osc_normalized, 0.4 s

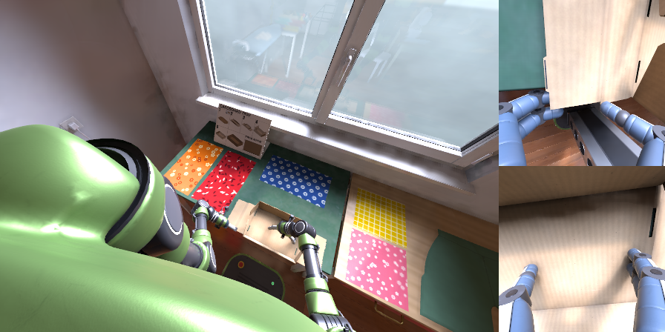R 366 -37 16, 1 0 -100, 0 -100 0, 126, tips 0 -75 145, 12 74 147, -12 74 146. L 272 242 -6, 11 -41 -91, -5 -91 40, 46, tips 0 32 129, 12 -31 130, -12 -31 130. Base. Camera 94 33 1010, 50 25 -83, 45 -89 0

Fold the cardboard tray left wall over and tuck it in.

[0.000, 0.000, 0.000, 0.000, 0.000, 0.000, -1.00, 0.000, 0.000, 0.000, 0.000, 0.000, 0.000, 0.000, 0.000, 0.000, 0.030, -0.019, 0.165, 0.105, 0.027, 0.016, 0.26, 0.000, 0.000, 0.000, 0.000, 0.000, 0.000, 0.000, 0.000, 0.000, 0.000, 0.000, 0.000]
